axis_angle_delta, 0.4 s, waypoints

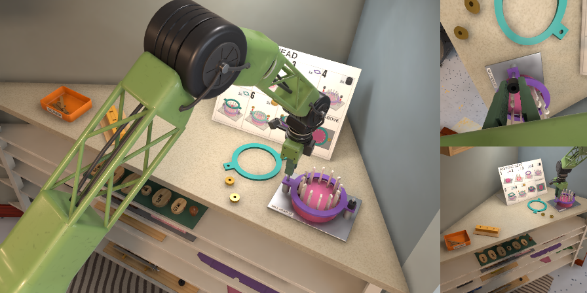R 938 -94 97, 0 0 -100, 97 23 0, 20. Camera 142 -465 1004, 56 44 -70, 66 -75 5

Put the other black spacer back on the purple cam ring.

position: 0.0 0.0 -2.1; gripper: 0.9
